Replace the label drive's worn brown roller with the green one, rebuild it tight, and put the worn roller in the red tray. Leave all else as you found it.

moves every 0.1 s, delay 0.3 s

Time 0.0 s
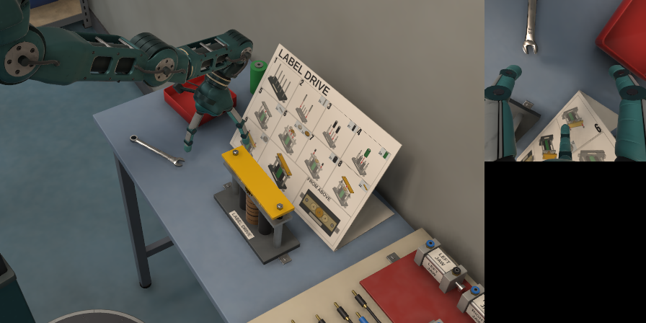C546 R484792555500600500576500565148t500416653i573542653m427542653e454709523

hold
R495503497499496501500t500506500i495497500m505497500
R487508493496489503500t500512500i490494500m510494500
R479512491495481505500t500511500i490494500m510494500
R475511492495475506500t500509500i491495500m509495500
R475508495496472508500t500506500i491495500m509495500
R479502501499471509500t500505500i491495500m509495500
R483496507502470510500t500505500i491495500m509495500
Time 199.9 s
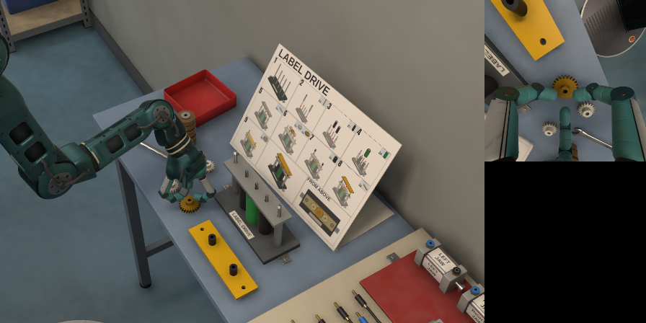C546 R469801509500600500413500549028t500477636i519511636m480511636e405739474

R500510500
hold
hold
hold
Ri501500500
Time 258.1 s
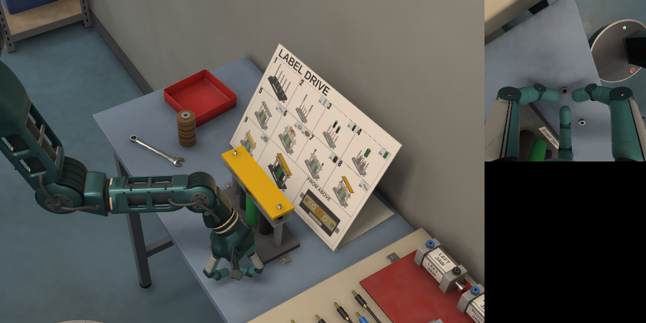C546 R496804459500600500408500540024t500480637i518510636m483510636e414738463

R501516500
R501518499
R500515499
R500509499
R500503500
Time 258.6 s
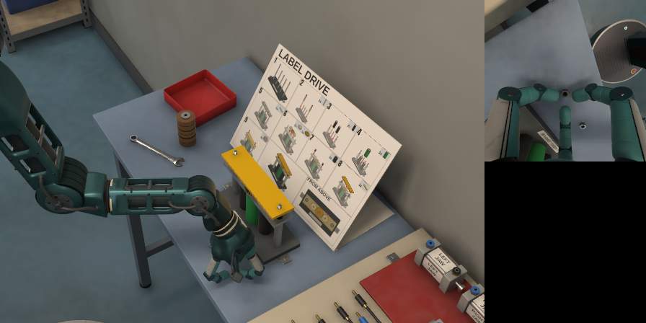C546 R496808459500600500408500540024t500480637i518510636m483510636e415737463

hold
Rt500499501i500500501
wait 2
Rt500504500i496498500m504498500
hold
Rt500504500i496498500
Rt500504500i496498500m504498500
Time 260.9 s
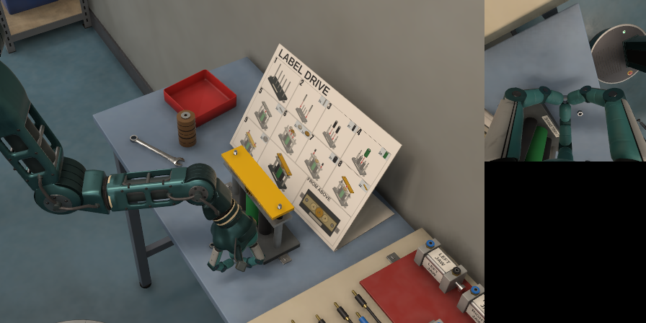C546 R498792460501600500405501532008t500488635i511506635m489506635e415737463

R530466522500490500500
R532474525500491500500
R533483526500492500500
R528493522500494500500
R519502514501496500500
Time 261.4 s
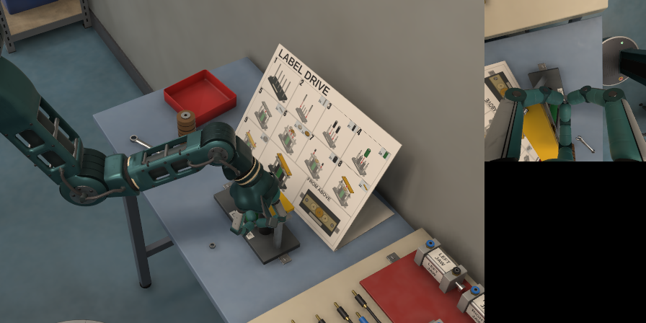C546 R510771469501600500401501515008t500488635i511506635m489506635e431731466

R510506507
hold
hold
hold
hold
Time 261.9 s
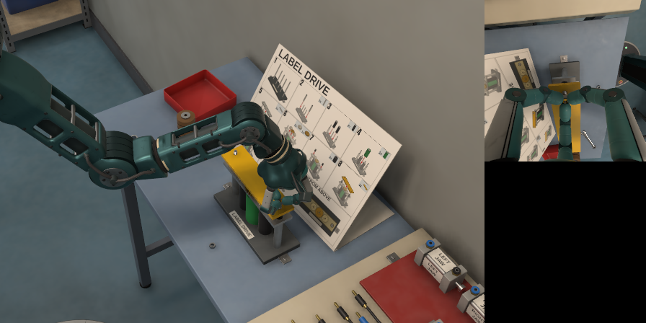C546 R521769478500600500400500506008t500488635i511506635m489506635e440726469

hold
R500501500
R499502500
R499503500
R499503500
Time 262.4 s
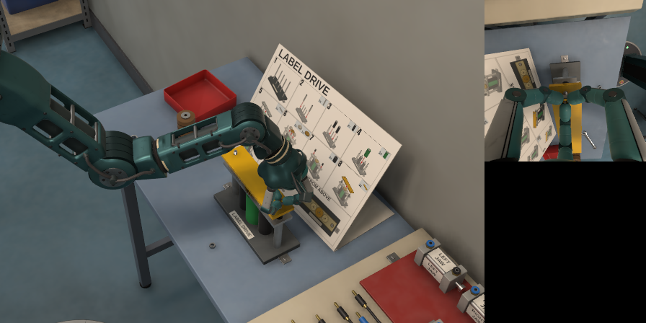C546 R521769477500600500400500506008t500488635i511506635m489506635e439726469

R500503500
hold
R500502500
hold
R500502500
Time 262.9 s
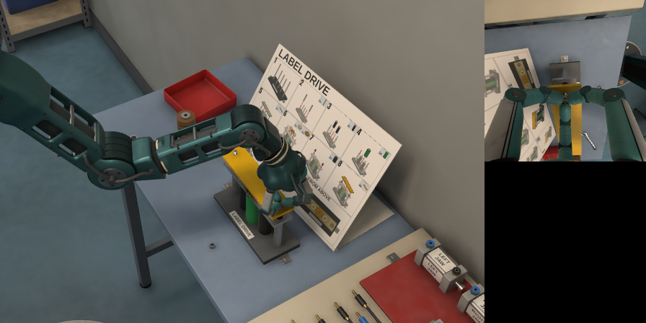C546 R521771477500600500400500507008t500488635i511506635m489506635e439726469

R500502500
R500503500
hold
R500502500
hold
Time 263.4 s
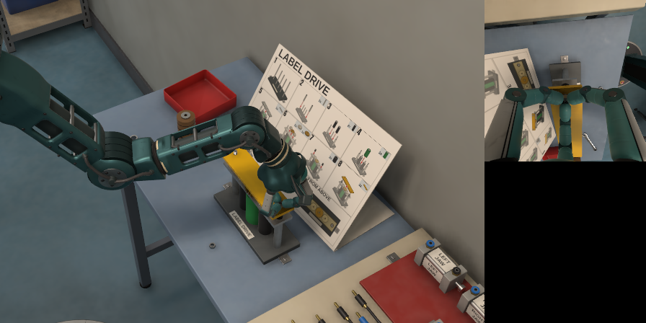C546 R521772477500600500400500507008t500488635i511506635m489506635e439726469

hold
R500502500500518500500
R500502500500537500500
R500502500499546500500
R500502500499547501500
R500502500500547501500
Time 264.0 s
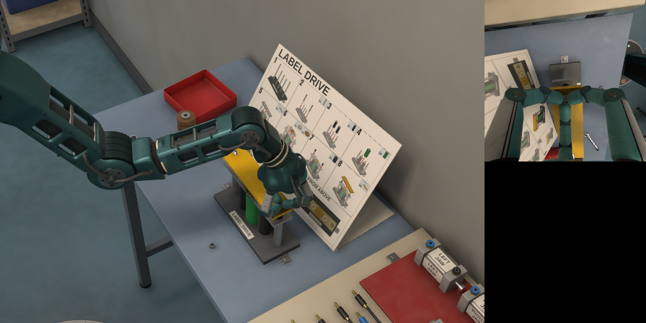C546 R521772477501600501403500523008t500488635i511506635m489506635e440726471

R500502500500547500500
R500502500499547500500
R500502500499546501500
R500502500500546501500
R500502499500544501500
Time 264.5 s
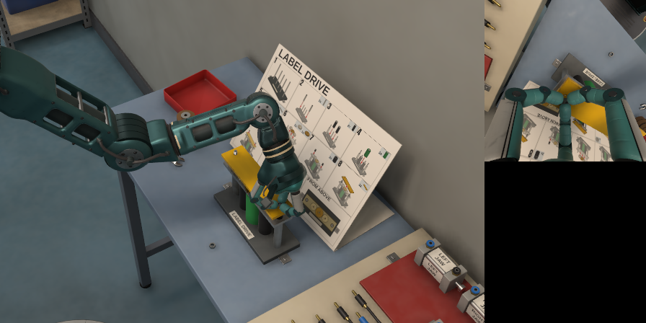C546 R521772477501600500452500588008t500488635i511506635m489506635e450717477

R500502499499529501500
hold
R500501499500502500500
hold
hold
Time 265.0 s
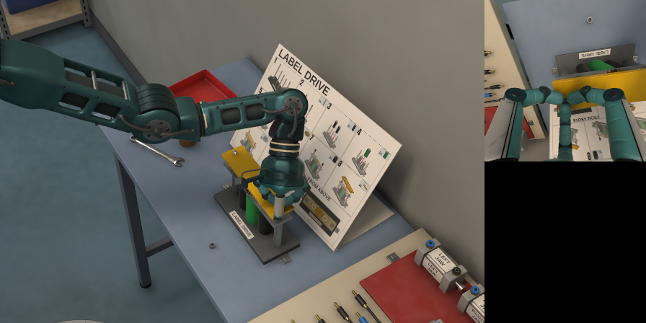C546 R521772477500600499516501599008t500488635i511506635m489506635e461704479

Rt500503498i495496496m505496496
Rt500501500i498499499m502499499
R500500499t500499500i501500500m499500500
R500498499t500498500i501501500m499501500
R500493500t500498500i502501500m498501500
R500488500t500497500i502501500m498501500
R500490500i502501500m498501500
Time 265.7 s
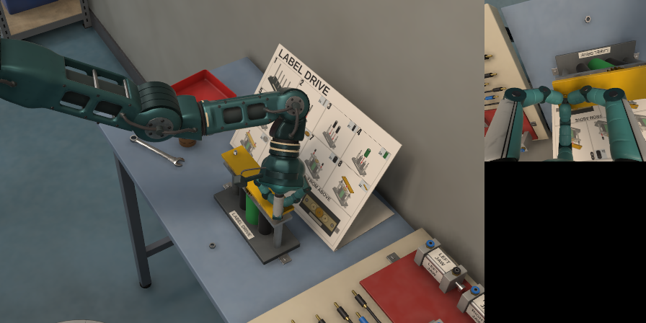C546 R521772477500600500517500599011t500487635i512507636m488507636e461705479

R500495500t500498501i502501501m498501501
Rm498501501
Rt500499501
hold
Rt500499500
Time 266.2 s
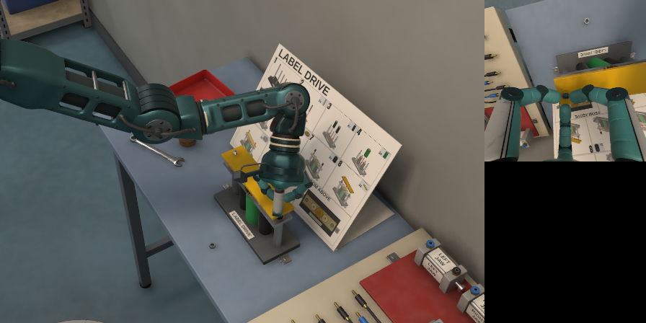C546 R521768477500600500517500599017t500483636i514508636m486508636e460705479

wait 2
R500500501500477500500t500505500i497498500m504498500
R500501501500454500500t500504498i496498497m504498497
R498501500500444500500t500502500i498499500m501499500
R499500499500444500500t500501499i498499499m502499499
R499500499500444500500t500505497i493496496m507496496
R500500499500447499500t500499500i500500501m500500501
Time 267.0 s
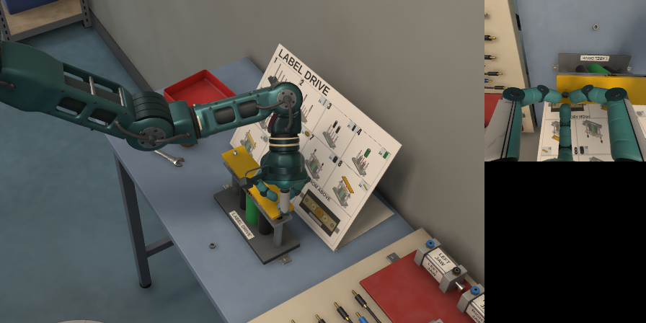C546 R521768477500600500475500597011t500486635i512507635m488507635e451715477

R500500499500466499500t500503498i495497497m505497497
Rt500499503i503502503m497502503
Rt500501500i498499499m502499499
R500500500500500500500t500499503i503502503m497502503
R500500500t500499501m498501502
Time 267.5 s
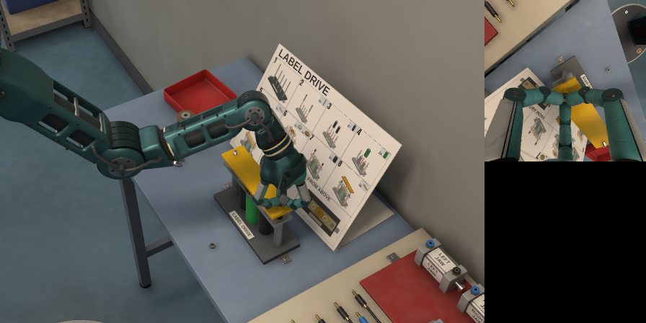C546 R521768477500600500413500549004t500488634i508505634m491505634e442724473

hold
R500502500500496500500
R500509500500475500500
R500515500500461500500
R499512500500491500500
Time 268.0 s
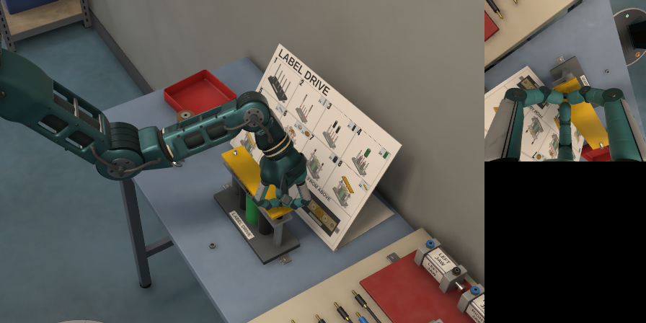C546 R521768477500600500412500548009t500487636i511506636m489506636e442724472

R498509500501533500500
R499508500501557501500
R500507501500562501500i503502503m498501503
R501507501499563501500i504502504m497502504
R501505500499555501500i504502505m497502505
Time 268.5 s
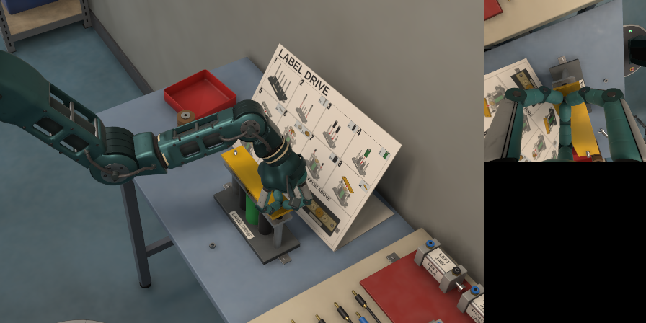C546 R521771477501600501412500548006t500487636i509505634m490506634e443723473

R500498500499514501500t500501500i504502505m496502505
R500491500499468501500i505503505m496502505
R499492500499443501500i504502504m496502504
R499496499499438500500i501500500m499500500
R498507499500438499500i498499498m501499498
